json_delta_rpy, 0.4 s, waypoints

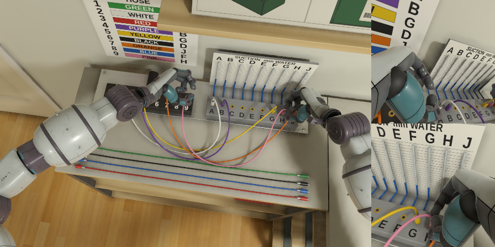R 955 -278 74, 0 47 -88, 100 1 0, 0, tips 22 48 134, 28 65 136, 9 55 85. L 935 46 143, 1 -83 -56, -100 -2 1, 3, tips 24 -41 133, 27 -75 135, 8 -54 93. Base. Camera 478 -10 1094, 34 6 -94, 16 -99 -1

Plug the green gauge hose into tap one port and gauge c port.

{"right": {"position": {"x": 0.2, "y": -1.0, "z": -1.0}, "rotation": {"roll": 0.0, "pitch": 0.0, "yaw": 0.1}, "thumb": {"thumb_x": 4.6, "thumb_y": 13.0, "thumb_z": -7.0}, "index": {"index_x": 3.0, "index_y": -12.1, "index_z": -8.0}, "middle": {"middle_x": -0.1, "middle_y": -0.1, "middle_z": 1.0}}, "left": {"position": {"x": 0.9, "y": -0.6, "z": -1.4}, "rotation": {"roll": 0.2, "pitch": 0.0, "yaw": 0.1}, "thumb": {"thumb_x": 0.5, "thumb_y": 0.4, "thumb_z": 0.4}, "index": {"index_x": 0.2, "index_y": -0.3, "index_z": 0.0}, "middle": {"middle_x": -0.3, "middle_y": -0.2, "middle_z": -0.1}}, "base": {"forward": -0.2, "left": -0.2, "turn_left": 0.0}}
